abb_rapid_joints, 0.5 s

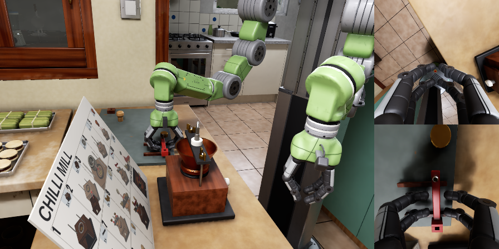R joints -7 5 28 76 124 143 -22, 516 -144 19, 0 0 -100, -90 44 0, 25, tips 18 -21 131, 18 21 130, -18 21 130, -18 -21 130. L joints 20 -25 79 62 111 158 -143, 436 328 117, 0 0 -100, 59 -81 0, 4, tips 18 10 147, 18 -10 147, -18 -10 147, -18 10 147. Torso joints 741. Base. Camera 935 569 490, -53 -74 -42, -82 57 5
T_ROB_R: MoveAbsJ [-7.0,5.3,28.4,76.5,124.2,142.6,-22.5], vmax, fine, tool0;
T_ROB_R: g_MoveTo 25.3;
T_ROB_R: Set_thumb [18.4,-20.6,130.5];
T_ROB_R: Set_index [18.4,20.7,130.4];
T_ROB_R: Set_middle [-18.4,20.9,130.2];
T_ROB_R: Set_ring [-18.4,-21.0,130.3];
T_ROB_L: MoveAbsJ [20.3,-24.6,79.1,61.9,111.5,157.8,-142.8], vmax, fine, tool0;
T_ROB_L: g_MoveTo 4.1;
T_ROB_L: Set_thumb [18.4,10.3,146.9];
T_ROB_L: Set_index [18.4,-9.8,146.6];
T_ROB_L: Set_middle [-18.4,-9.8,146.6];
T_ROB_L: Set_ring [-18.4,10.1,146.8];
Set_torso [741.2];
Set_base [0.0,0.0,0.0];

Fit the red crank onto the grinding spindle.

T_ROB_R: MoveAbsJ [-6.9,5.1,28.8,76.4,124.1,142.7,-23.7], vmax, fine, tool0;
T_ROB_R: g_MoveTo 14.4;
T_ROB_R: Set_thumb [18.4,-14.6,130.5];
T_ROB_R: Set_index [18.4,15.7,130.4];
T_ROB_R: Set_middle [-18.4,16.9,130.2];
T_ROB_R: Set_ring [-18.4,-16.0,130.3];
T_ROB_L: g_MoveTo 3.6;
T_ROB_L: Set_thumb [18.4,10.1,146.4];
T_ROB_L: Set_index [18.4,-9.6,147.0];
T_ROB_L: Set_middle [-18.4,-9.6,147.0];
T_ROB_L: Set_ring [-18.4,10.4,147.0];
